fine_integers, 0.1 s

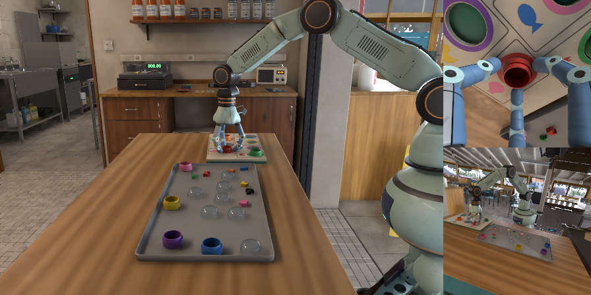R 589 -82 34, 0 1 -100, -63 78 0, 46, tips 0 -31 146, 27 16 146, -27 15 146. Base. Camera 177 991 389, 36 -89 -30, -93 -37 -1
58904,-8211,3374,-10461,29549,78,4629,0,-3121,14619,2694,1566,14615,-2705,1527,14641,0,0,0

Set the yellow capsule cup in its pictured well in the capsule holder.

58905,-8212,4174,-10460,29549,78,4681,0,-3094,14610,2730,1611,14611,-2708,1488,14630,3,3,0
